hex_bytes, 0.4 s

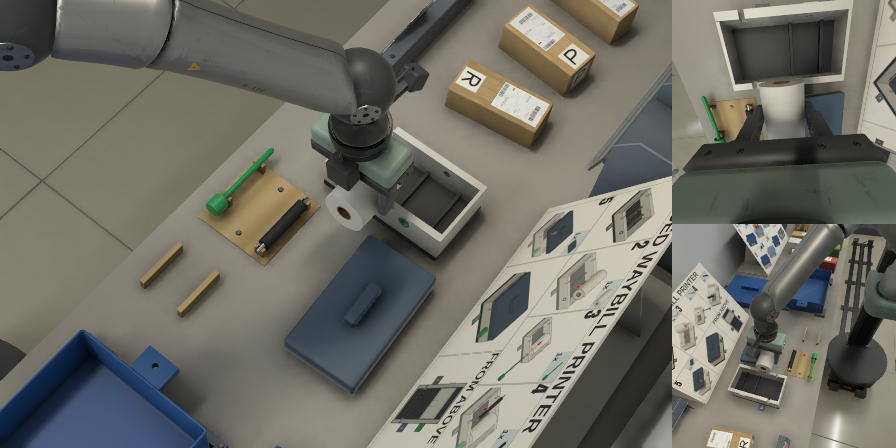R 91 1144 686, 10 99 5, 78 -5 -62, 55. Base. Camera 1245, 4 87 49, 100 -5 0

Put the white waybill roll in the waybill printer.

B369F087A7DE8087FA96D800800800
